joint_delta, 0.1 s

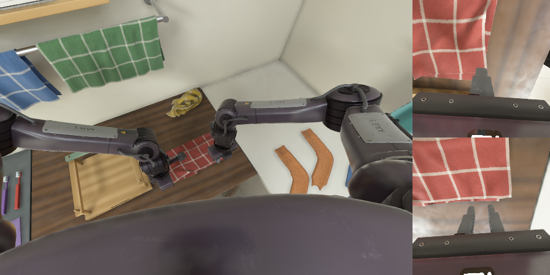R joints 68 31 -102 96 -69 -20 132, 394 -113 823, -2 -2 -100, 37 -93 1, 24. L joints 80 31 -123 111 -56 -21 96, 328 121 822, 0 0 -100, -94 -34 0, 0. Torso joints 813. Base. Head -8 60. Camera 122 -9 1506, 49 -7 -87, -14 -99 0

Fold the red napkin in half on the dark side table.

R488494499483505498508500 L489496496488511494492501 B500500500
